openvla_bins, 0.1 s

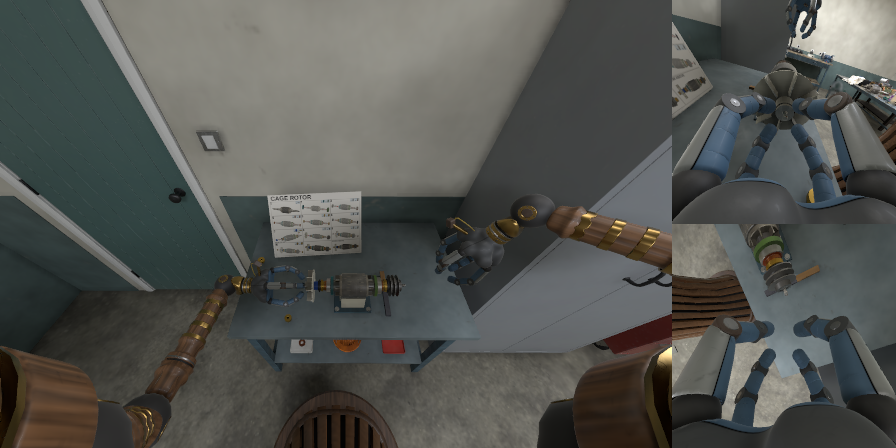R 359 145 727, -38 62 68, 87 -1 50, 46, tips 0 -33 179, 32 0 178, 0 33 179, -33 0 179. L -138 236 857, 100 0 0, 0 -25 -97, 40, tips 0 30 179, 30 0 179, 0 -30 179, -30 0 179. Base. Head 0 46. Camera 895, 0 -69 -72

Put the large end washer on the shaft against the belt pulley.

128 128 128 128 128 128 60 128 128 128 128 128 128 128 128 128 128 128 128 117 126 125 128 123 133 43 128 126 126 126 128 126 128 131 126 130 128 126 128 128 128 128 128
